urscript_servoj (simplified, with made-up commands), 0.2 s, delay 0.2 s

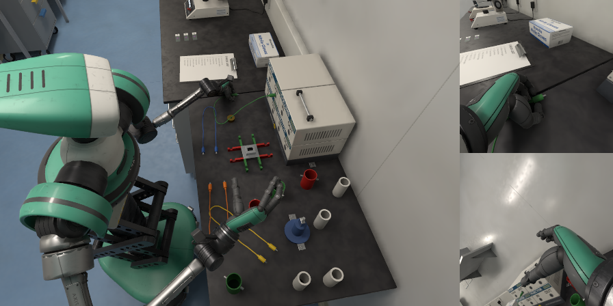R joints 40 60 -40 121 -122 -12 -95, 503 -68 342, 8 98 16, 92 -14 38, 96, tips 15 -12 123, 21 106 124, 4 106 125, -13 107 122, -28 104 102. L joints 0 13 41 109 -4 -66 72, 398 607 -3, 54 5 -84, 9 -100 0, 10, tips 18 -29 106, 18 -65 108, 7 -43 74, -10 -40 66, -22 -40 59. Torso joints 230. Base. Camera 474 -457 1016, -5 58 -82, 100 9 -1
right: servoj([0.6979, 1.0443, -0.7063, 2.1111, -2.1248, -0.2066, -1.6507])
right: rq_move(0)
right: set_thumb([0.015, -0.012, 0.123])
right: set_index([0.021, 0.106, 0.124])
right: set_middle([0.004, 0.106, 0.125])
right: set_ring([-0.013, 0.107, 0.122])
right: set_little([-0.028, 0.104, 0.102])
left: servoj([0.0019, 0.2205, 0.7144, 1.8989, -0.0738, -1.1590, 1.2650])
left: rq_move(229)
left: set_thumb([0.018, -0.029, 0.106])
left: set_index([0.018, -0.065, 0.108])
left: set_middle([0.007, -0.043, 0.074])
left: set_ring([-0.010, -0.040, 0.066])
left: set_little([-0.022, -0.040, 0.059])
set_torso([0.230])
set_base([0.000, 0.000, 0.0000])

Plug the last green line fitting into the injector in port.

right: servoj([0.6985, 1.0428, -0.7059, 2.1110, -2.1247, -0.2048, -1.6516])
left: servoj([0.0027, 0.2214, 0.7153, 1.8951, -0.0725, -1.1582, 1.2644])
left: rq_move(248)
left: set_thumb([0.017, -0.032, 0.107])
left: set_index([0.019, -0.057, 0.108])
left: set_middle([0.006, -0.044, 0.073])
set_base([0.000, 0.000, 0.0004])
